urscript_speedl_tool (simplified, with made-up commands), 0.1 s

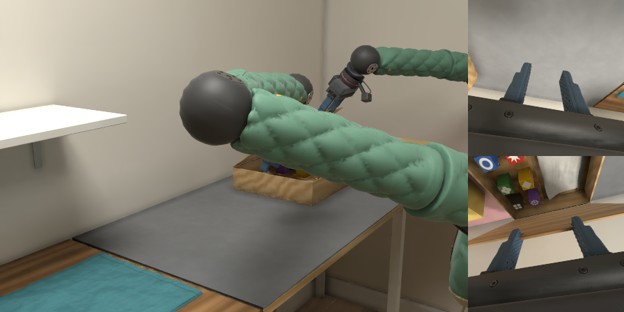R 291 295 1709, -48 80 36, -60 0 -80, 70. L 90 373 1354, -27 94 21, -61 0 -80, 41. Base. Camera 564, 0 25 97, 100 1 0

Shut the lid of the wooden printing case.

right: speedl(in_tool([0.142, 0.000, 0.054, 0.00, -0.08, 0.01]), a=5)
right: rq_move(104)
left: speedl(in_tool([0.003, -0.003, -0.004, 0.00, 0.00, 0.00]), a=5)
left: rq_move(159)
set_base([0.000, 0.000, 0.00])
